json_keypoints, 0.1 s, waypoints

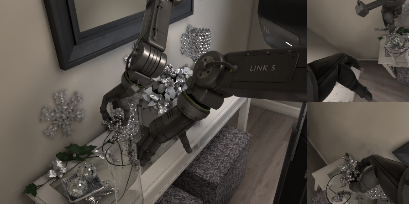R 583 43 1090, 3 9 -100, 87 -50 -2, 38, tips 13 15 105, 20 65 105, 5 66 105, -9 36 47, -18 35 42. L 480 242 1130, 0 0 -100, -100 0 0, 81, tips 13 10 103, 18 -89 104, 3 -90 105, -11 -90 102, -24 -88 86. Camera 545 682 1525, -9 -85 -52, -99 13 -5
{"right": {"points": [579.2, 32.8, 1209.4, 557.3, 57.7, 1090.4, 608.0, 28.7, 1089.4], "thumb": [12.6, 14.5, 104.7], "index": [19.5, 65.0, 105.5], "middle": [5.1, 66.0, 105.3], "ring": [-8.6, 35.7, 47.1], "little": [-18.4, 34.7, 42.5]}, "left": {"points": [479.7, 242.1, 1250.2, 429.2, 242.2, 1130.3, 529.8, 242.1, 1130.1], "thumb": [12.7, 10.3, 103.3], "index": [17.7, -89.0, 104.3], "middle": [3.3, -89.5, 105.2], "ring": [-10.5, -90.1, 102.1], "little": [-23.7, -87.9, 85.7]}}

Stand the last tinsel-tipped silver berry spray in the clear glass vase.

{"right": {"points": [577.7, 35.5, 1159.1, 562.7, 54.5, 1039.5, 601.5, 32.7, 1039.4], "thumb": [13.9, 29.7, 102.2], "index": [18.7, 57.7, 104.4], "middle": [4.8, 58.7, 103.5], "ring": [-8.9, 35.0, 46.9], "little": [-17.9, 34.3, 42.8]}, "left": {"points": [479.5, 242.3, 1250.1, 429.1, 242.4, 1130.1, 529.7, 242.3, 1130.0]}}
